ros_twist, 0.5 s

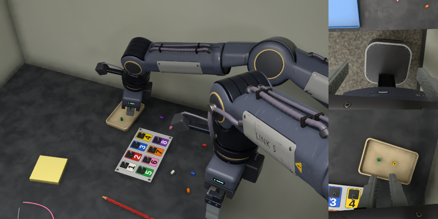R 750 -212 60, 23 -11 -97, 37 -91 19, 18. L 370 76 287, 0 0 -100, 0 -100 0, 110. Camera 258 502 928, 34 -62 -71, -88 -47 -1

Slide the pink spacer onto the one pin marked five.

right_twist: {linear: {x: -0.060, y: -0.016, z: 0.001}, angular: {x: -0.37, y: 0.37, z: 0.51}}
right_gripper: {position: 0.018}
left_twist: {linear: {x: 0.000, y: 0.000, z: 0.000}, angular: {x: 0.00, y: 0.00, z: 0.00}}
left_gripper: {position: 0.110}
